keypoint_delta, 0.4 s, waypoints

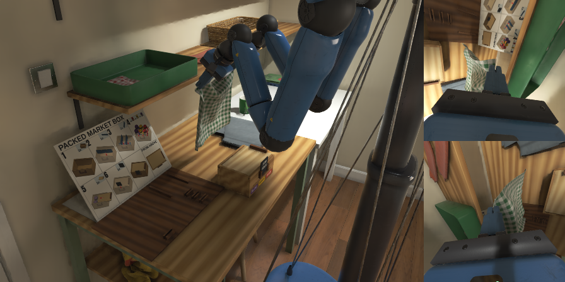R 74 385 1287, -53 78 32, 67 62 -40, 2. L -35 384 1104, -54 78 32, -67 -62 41, 2. Base. Camera 815, 0 48 88, 100 0 0

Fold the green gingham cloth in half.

R503497494503502498497496502 L503498494504502498498496502 B447540500
